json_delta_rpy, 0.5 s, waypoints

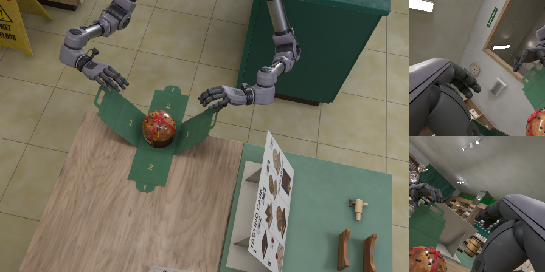R 624 -143 209, 24 76 -60, 15 59 80, 96, tips 15 -16 122, 26 106 124, 5 106 126, -16 106 122, -40 102 103. L 570 190 204, 64 -63 -44, -15 46 -87, 71, tips 15 -3 124, 24 -89 125, 5 -89 125, -15 -89 122, -36 -86 110. Base. Camera 1381 408 1488, -47 -13 -87, -35 94 5

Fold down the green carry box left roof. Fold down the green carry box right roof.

{"right": {"position": {"x": 13.4, "y": 82.2, "z": 35.9}, "rotation": {"roll": -4.0, "pitch": -3.2, "yaw": 15.9}, "thumb": {"thumb_x": -0.5, "thumb_y": 3.2, "thumb_z": 1.1}, "index": {"index_x": 0.4, "index_y": -0.1, "index_z": 0.0}, "middle": {"middle_x": 0.0, "middle_y": 0.2, "middle_z": 0.0}, "ring": {"ring_x": 0.0, "ring_y": -0.3, "ring_z": 0.0}, "little": {"little_x": 0.1, "little_y": -0.4, "little_z": 0.3}}, "left": {"position": {"x": -2.5, "y": -68.9, "z": 31.3}, "rotation": {"roll": 1.2, "pitch": -13.6, "yaw": -11.3}, "grip": 0.73, "thumb": {"thumb_x": -0.1, "thumb_y": -0.4, "thumb_z": 0.1}, "index": {"index_x": 0.1, "index_y": -0.2, "index_z": 0.0}, "middle": {"middle_x": 0.0, "middle_y": -0.2, "middle_z": 0.0}, "ring": {"ring_x": -0.1, "ring_y": -0.2, "ring_z": 0.0}, "little": {"little_x": -0.8, "little_y": -3.3, "little_z": -1.0}}}
